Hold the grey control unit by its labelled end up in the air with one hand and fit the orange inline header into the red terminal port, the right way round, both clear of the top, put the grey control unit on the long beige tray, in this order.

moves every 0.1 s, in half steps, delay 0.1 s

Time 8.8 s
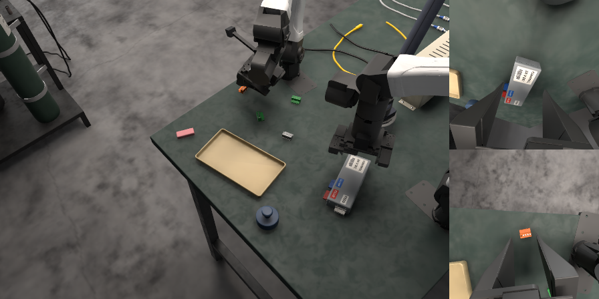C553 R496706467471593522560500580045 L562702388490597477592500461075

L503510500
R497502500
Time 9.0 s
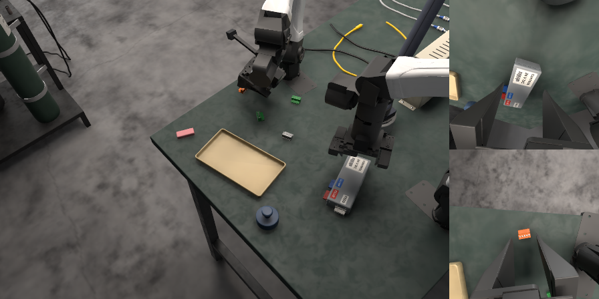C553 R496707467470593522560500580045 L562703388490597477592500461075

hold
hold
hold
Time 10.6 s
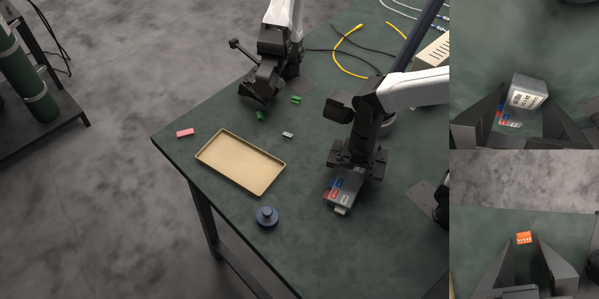C553 R496716467468592521560503580045 L561716389489597477593502463075

hold
R498502501501500502460 L502504499498500501460
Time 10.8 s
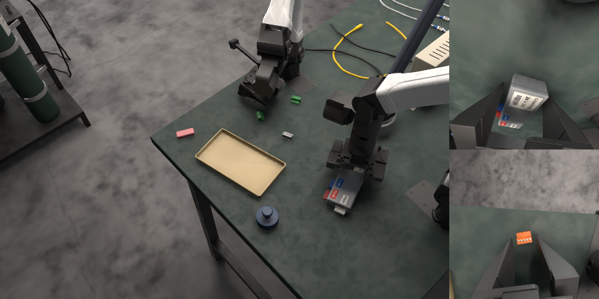C553 R496716467468592521560503580045 L561716389489597477593502463075

R500502503501500502460 L502504499498500501460
R500502503501500502471 L502502499499500498460
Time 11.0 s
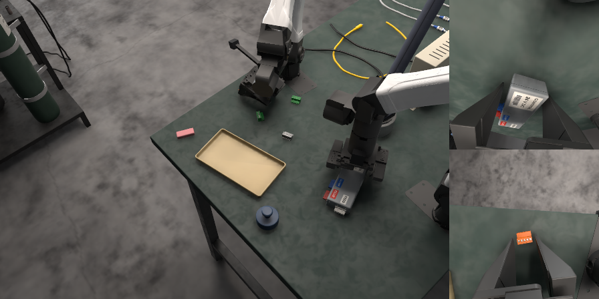C553 R496716467467592521560503580029 L561716389489597477593502463070

L499502498500500500490
L500502500500500500490
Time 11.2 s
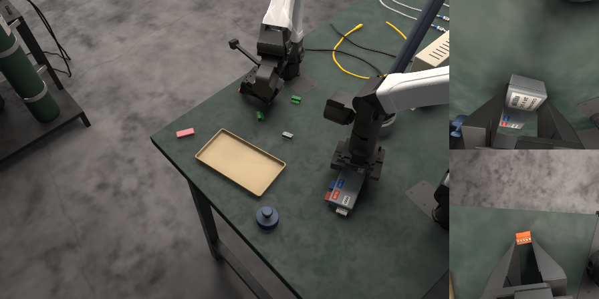C553 R496716467467592521560503580025 L562716389489597477593502463057

L500502500500500500490
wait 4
R501476502 L500496500
R501448502501504502500 L500486500
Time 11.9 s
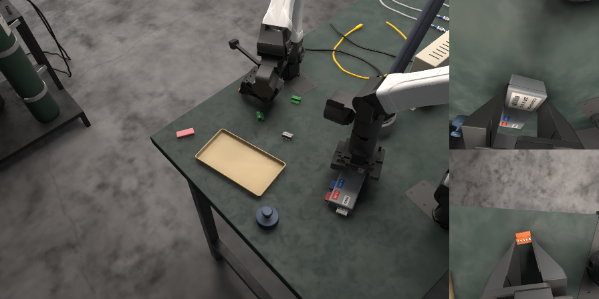C553 R496716467467592521560503580025 L562716389489597477593502463057

R501418494502518499500 L499472498
R500404487505534496500 L496456501
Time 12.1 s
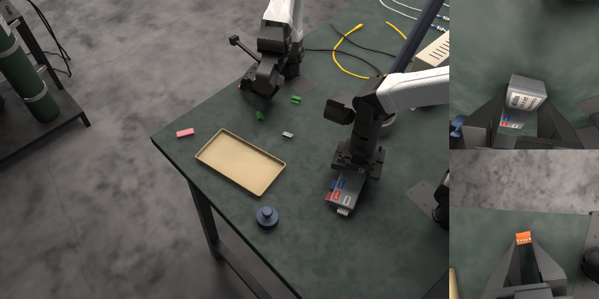C553 R496711467468592523561502579025 L562716388490597476593500463057

R501416482508552494500 L495448506
R504440479508566491500 L493446508
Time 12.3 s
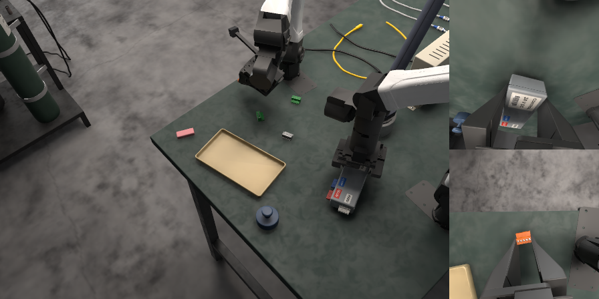C553 R496703465471592527569500572025 L562713388490597476593500463057

R507464477509574488500 L489450506498502504500
R508474474508576487500 L486452508495504504500
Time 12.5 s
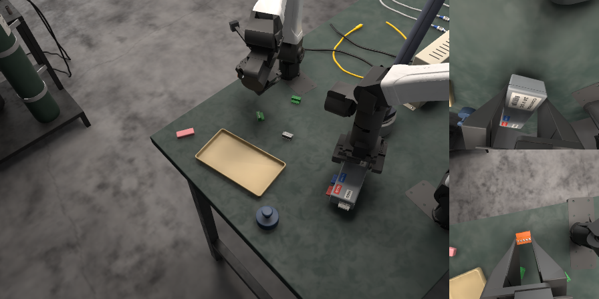C553 R496698464480592534582497557025 L562709389490597476593501462057

R507480470502576489500 L478456514492508506500
R506480468494576492500 L469462519488510507500
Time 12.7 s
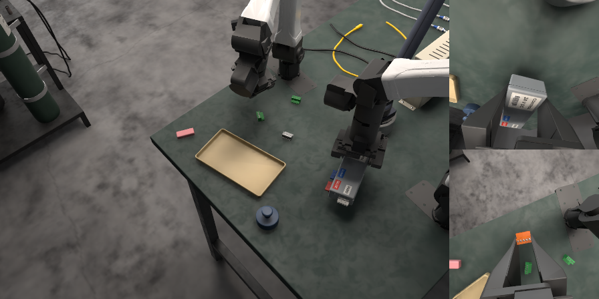C553 R497697462489592538590493542025 L561706389489596475592501462057

R505482466484576495500 L465470519484514509500
R505482466478574497500 L463474521483516511500
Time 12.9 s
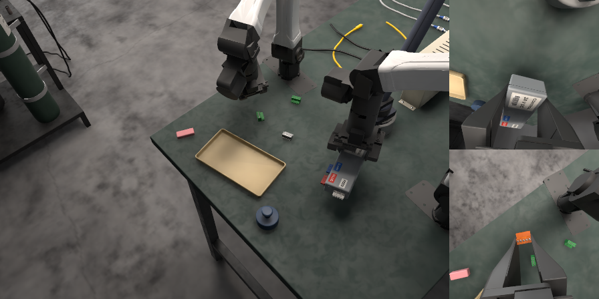C553 R497695459502593537598491516025 L559702391487595472591500458057

R506482465475574497500 L463476521483516511500
R505482464474574495500 L461478522483516511500
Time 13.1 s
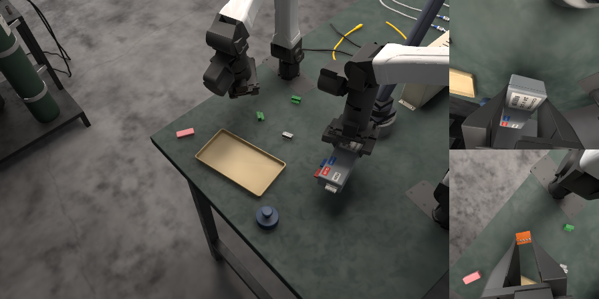C553 R497693456510595529599491494025 L556701393483593468589500454057

R505482464474574492500 L460480520483516511500
R503480465474572489500 L459484521483516511500
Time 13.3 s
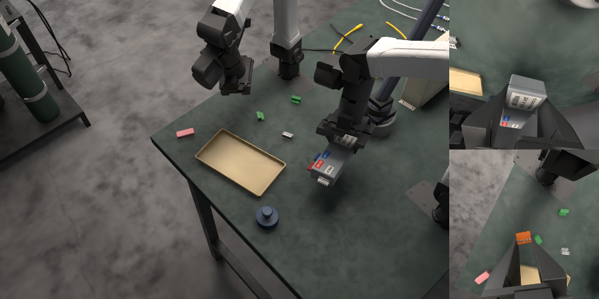C553 R498692453517597518596488474025 L553699395480591465587500450057

R503480465476572485500 L460484523484516512500
R502480463478572481500 L460484523482516513500
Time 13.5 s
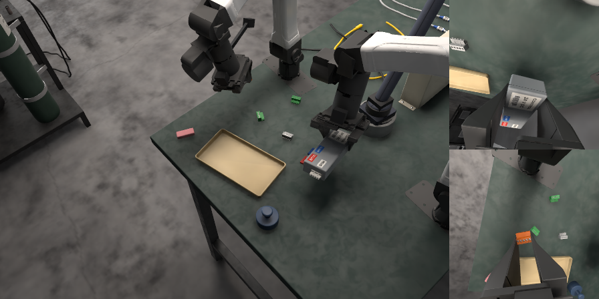C553 R498690450523597506588483455025 L550698397476589462584500446057

R504480462480572477500 L461484522482516513500
R504480462485572474500 L461484522482516513500
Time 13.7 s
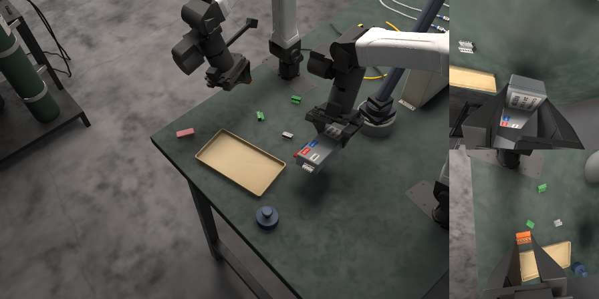C553 R498689446528596494575475439025 L547698399472587459582500443057

R503480465487572470500 L461484522482516513500
R502480466492570466500 L460482523484516515500
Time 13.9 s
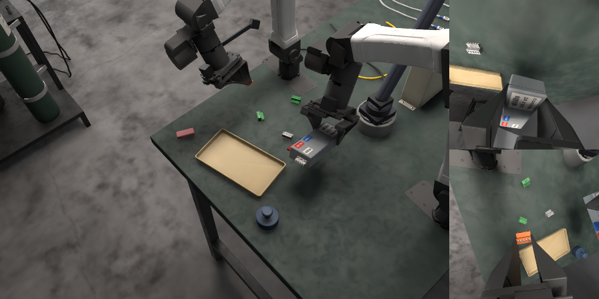C553 R499687443533593484558466426025 L544697401467584457579499439057

R502478466493570465500 L459482521484516515500
R502478466496570465500 L459480521484516515500
